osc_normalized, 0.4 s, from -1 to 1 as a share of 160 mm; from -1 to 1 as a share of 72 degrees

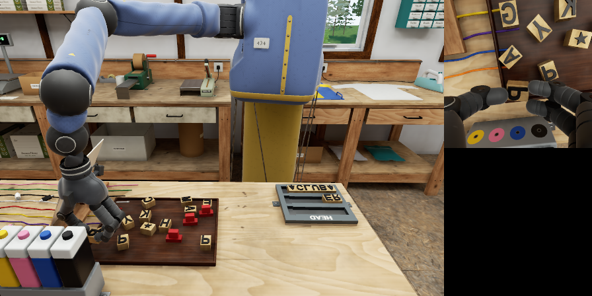R 943 -348 61, -1 0 -100, -5 100 0, 26, tips 0 -25 159, 15 23 160, -15 23 160. Base. Camera 1360 93 554, -87 -23 -44, -25 97 0

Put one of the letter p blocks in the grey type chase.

[-0.034, 0.060, 0.104, 0.001, 0.001, 0.043, 0.85, 0.000, 0.000, 0.000, 0.000, 0.000, 0.000, 0.000, 0.000, 0.000, 0.000, 0.000, 0.000]
